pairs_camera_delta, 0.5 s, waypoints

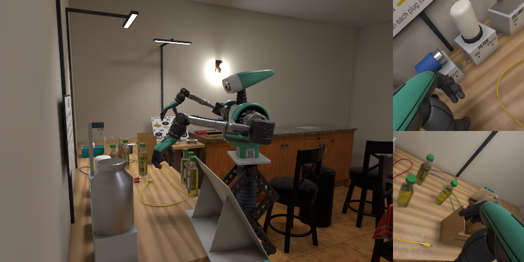R -190 -85 1865, -1 99 15, -100 -1 -4, 96, tips 15 -12 123, 21 106 124, 4 106 125, -13 107 122, -28 104 102. L -141 150 1151, 10 96 27, 96 -16 21, 32, tips 15 -24 125, 24 -70 125, 7 -70 125, -10 -41 66, -21 -39 59. Base. Camera 547, 1 -99 -15

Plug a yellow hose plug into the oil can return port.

R: position x=+1 y=+0 z=+0 rotation rx=+0.0 ry=+0.0 rz=+0.1 | L: position x=+1 y=-1 z=+0 rotation rx=-0.1 ry=+0.0 rz=+0.1 grip=+1 thumb thumb_x=+0 thumb_y=+0 thumb_z=-1 middle middle_x=+0 middle_y=+0 middle_z=+0 ring ring_x=+0 ring_y=+0 ring_z=+0 little little_x=+0 little_y=+0 little_z=+0 | base forward=-27 left=-58 turn_left=-16.2
